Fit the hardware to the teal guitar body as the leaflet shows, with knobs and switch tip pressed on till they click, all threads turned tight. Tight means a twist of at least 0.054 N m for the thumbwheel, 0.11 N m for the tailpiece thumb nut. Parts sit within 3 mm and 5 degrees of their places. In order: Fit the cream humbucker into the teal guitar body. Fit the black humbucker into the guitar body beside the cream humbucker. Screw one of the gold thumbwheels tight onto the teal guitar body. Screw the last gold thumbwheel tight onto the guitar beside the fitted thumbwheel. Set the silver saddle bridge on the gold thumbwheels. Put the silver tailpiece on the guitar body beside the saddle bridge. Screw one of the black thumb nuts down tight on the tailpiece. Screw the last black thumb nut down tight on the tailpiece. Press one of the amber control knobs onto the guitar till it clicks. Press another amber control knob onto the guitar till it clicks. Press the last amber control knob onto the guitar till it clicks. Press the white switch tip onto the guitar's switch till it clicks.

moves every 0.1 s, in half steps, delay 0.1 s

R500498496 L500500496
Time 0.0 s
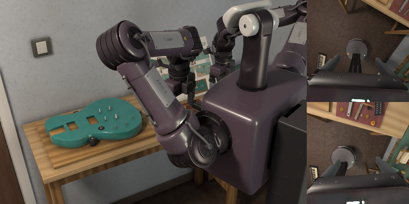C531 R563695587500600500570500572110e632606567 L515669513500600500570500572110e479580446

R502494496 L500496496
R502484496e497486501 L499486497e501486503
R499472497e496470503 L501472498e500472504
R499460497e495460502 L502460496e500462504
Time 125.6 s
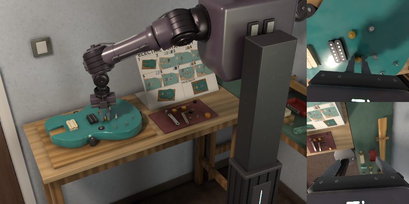C531 R622658667500600500593500537110e677569620 L436740609500600500600500495018e448634545

L501498499500612500500
L501498499500614500500
L503498497500614500500
L503498497501614501500
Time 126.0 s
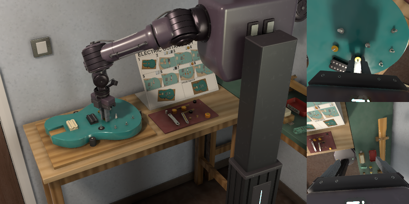C531 R622658667500600500593500537110e677569620 L436740609500600500569500428018e447632546

L503498497501614501500e496484513
L501498499500614500500
L501498499499614501500
L501498499500616500500
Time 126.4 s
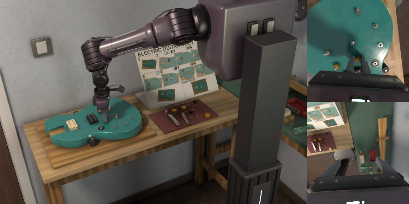C531 R622658667500600500593500537110e677569620 L436740609500600500480500402018e446629548

L501498499500616500500
L501498499501614501500
L501498499501614501500
L501498499500614500500
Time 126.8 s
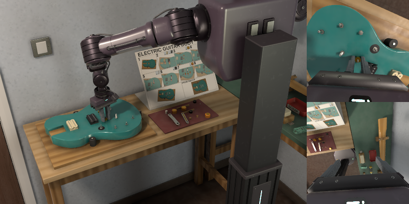C531 R622658667500600500593500537110e677569620 L436740609500600500412500452018e446627549

L501498499500616500500
L501498499500614500500e498488516
L501498499500614500500
L501498499500616500500
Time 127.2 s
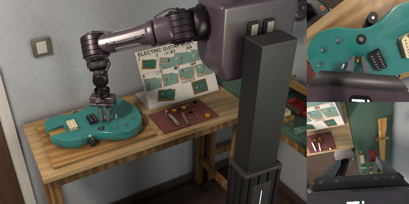C531 R622658667500600500593500537110e677569620 L436740609500600500403500525018e445625550

L503498497500614500500
L503498497500610500500
L503498497500572500500
hold
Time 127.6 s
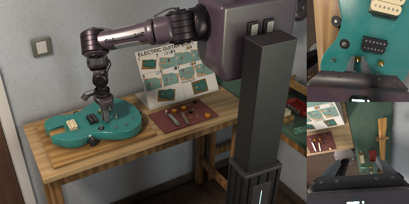C531 R622658667500600500593500537110e677569620 L436740609500600500451500587018e445622552

hold
L500498497500502500500
hold
hold
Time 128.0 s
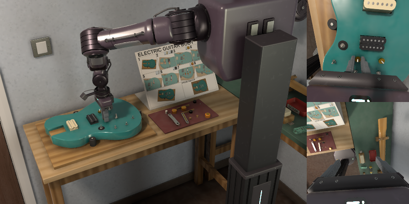C531 R622658667500600500593500537110e677569620 L436740609500600500456500590018e445622552

L501498499500500500511
hold
hold
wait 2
L501498499
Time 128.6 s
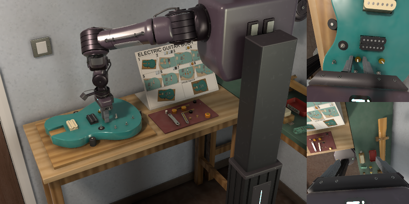C531 R622658667500600500593500537110e677569620 L436740609500600500456500590029e445622552

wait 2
L501484499
L504470499500496500500
L517460500500468500500
L535458502500438500496e496486490
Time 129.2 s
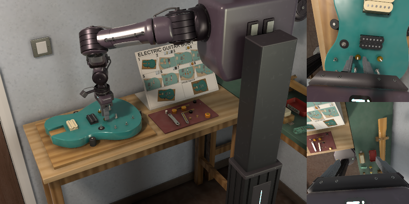C531 R622658667500600500593500537110e677569620 L438735609500600500447500585029e444620550

L559468509500416500500
L579480515500400500500
L588490515500394500500
L589496517500394500500
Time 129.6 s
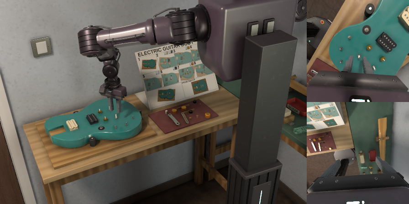C531 R622658667500600500593500537110e677569620 L453730612500600500404500529025e444620550

L589502517500394500500
L588506515500394500500
L588506515500394500500e512526536
L588508515501394499500e516528540
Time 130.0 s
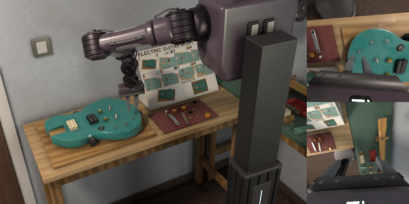C531 R622658667500600500593500537110e677569620 L470731615499600500408500460025e446625554

L586510514501394499500
L586512514500394500500
L588514515499394499500
L588516515500392500500
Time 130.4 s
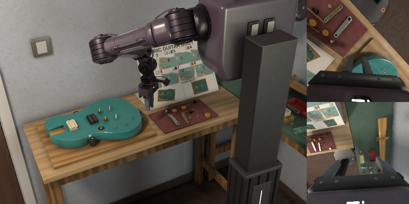C531 R622658667500600500593500537110e677569620 L492734620500600500475500403025e452635564

L585516515500392500500
L583518514500394500500e543546542
L583520514501394499500e548546540
L583522514501394499500e553548535
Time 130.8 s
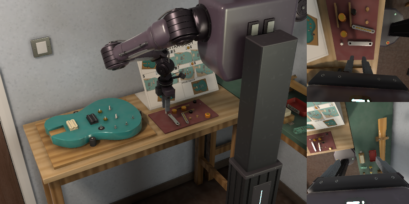C531 R622658667500600500593500537110e677570620 L511738624500600500553500415025e462646573

L578522514500394500500
L568524512500394500500
L552524508501394499500
L537520503501398499500
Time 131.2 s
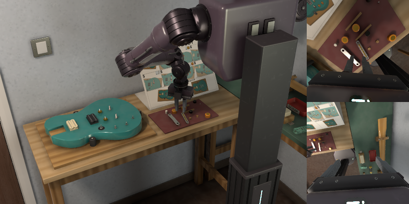C531 R622658667500600500593500537110e677569620 L526744627500600500598500480025e474656577

L521516502500420500500
L508512500500448500500
L501506499500474500500
hold
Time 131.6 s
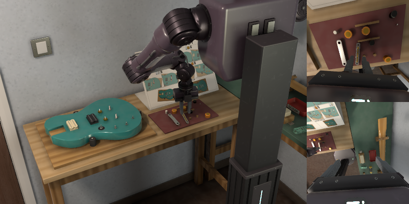C531 R622658667500600500593500537110e677569620 L529747627500600500597500524025e478661576

hold
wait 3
L496498496
hold
hold
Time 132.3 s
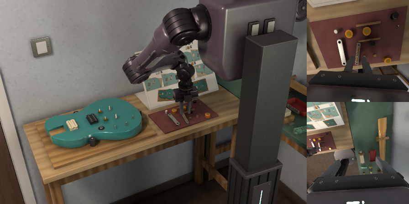C531 R622658667500600500593500537110e677569620 L529746627500600500597500524025e478661575

hold
L498510510501502499500
L496524518
L494532514
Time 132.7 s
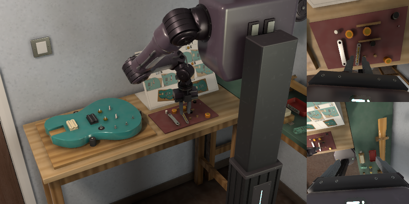C531 R622658667500600500593500537110e677569620 L529748629500600500597500523025e479661576

L499532504
L500522497
L499512496
hold
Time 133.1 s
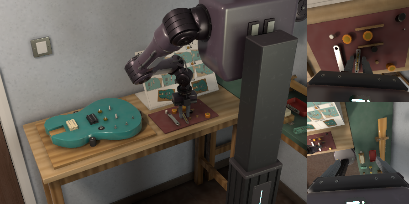C531 R622658667500600500593500537110e677569620 L528754630500600500597500523025e480662576

L500500497
L500500497500500500475
hold
L499498499
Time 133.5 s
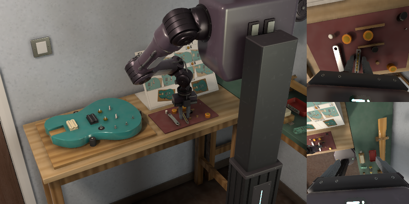C531 R622658667500600500593500537110e677569620 L528755630500600500597500523024e480662576

L499498499
hold
hold
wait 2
L500484497
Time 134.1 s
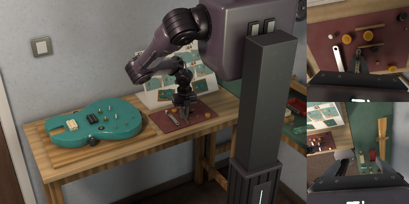C531 R622658667500600500593500537110e677569620 L528755630500600500597500523012e480662576

L496466496e490488507
L477454494
L458450494500498500500
L432452491500494500500
